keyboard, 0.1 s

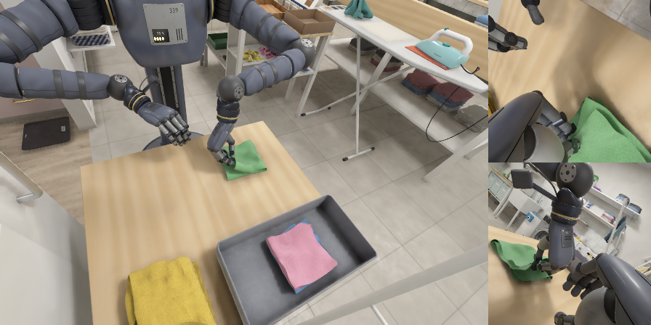R -135 510 491, 49 83 -27, 72 -56 -41, 30, tips 15 24 125, 21 69 125, 4 69 125, -13 70 121, -28 72 109. L 19 559 465, 52 83 -18, 80 -41 44, 0, tips 16 -40 122, 21 -50 125, 3 -46 125, -13 -47 122, -28 -49 110. Base. Camera 1389, 9 77 63, 99 -12 0

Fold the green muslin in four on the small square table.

-
